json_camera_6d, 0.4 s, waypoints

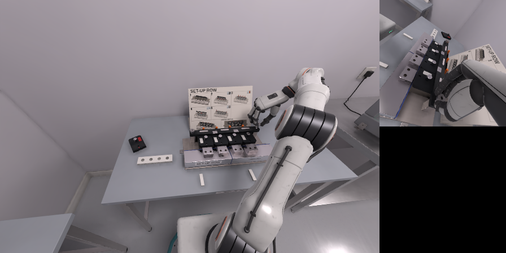R 397 -18 750, 1 74 67, -99 -7 8, 13, tips 22 48 176, 35 79 178, 8 85 177, -14 61 79, -31 59 72. Base. Head -6 42. Camera 1457, 0 -74 -67
{"arm": {"position": [0.397, -0.018, 0.750], "rotation": [-0.108, 0.666, -0.738, -0.994, -0.068, 0.084], "gripper": 0.013, "thumb": [0.022, 0.048, 0.176], "index": [0.035, 0.079, 0.178], "middle": [0.008, 0.085, 0.177], "ring": [-0.014, 0.061, 0.079], "little": [-0.031, 0.059, 0.072]}, "base": [0.000, 0.000, 0.000], "head": [-0.104, 0.733]}

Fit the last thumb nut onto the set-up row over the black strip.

{"arm": {"position": [0.397, -0.014, 0.754], "rotation": [-0.108, 0.666, -0.738, -0.994, -0.068, 0.085], "gripper": 0.000, "thumb": [0.024, 0.075, 0.166], "index": [0.031, 0.064, 0.172], "middle": [0.008, 0.070, 0.170], "ring": [-0.014, 0.062, 0.079], "little": [-0.031, 0.059, 0.072]}, "base": [0.000, 0.000, 0.000], "head": [-0.104, 0.733]}
